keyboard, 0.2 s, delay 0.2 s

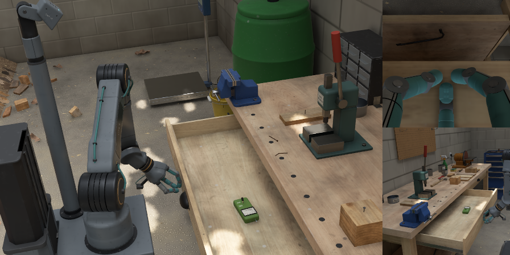R -147 1152 1591, 63 77 12, 22 -32 92, 10, tips 0 -14 146, 13 8 147, -8 5 145. Camera 1903, -4 49 87, 100 8 0

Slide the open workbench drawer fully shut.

> d49 w9 i1 l5 x10 thumb 0 3 0 index -2 -1 1 middle 2 -1 1
